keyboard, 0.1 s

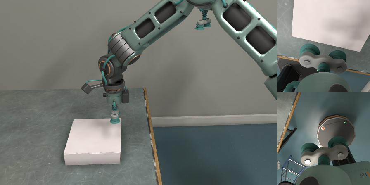R 220 221 875, 0 100 0, 67 0 74, 40. L -78 484 721, 0 100 1, -5 -1 100, 40. Camera 614, 0 48 88, 100 0 0

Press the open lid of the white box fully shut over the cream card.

L> d8 r8 s4
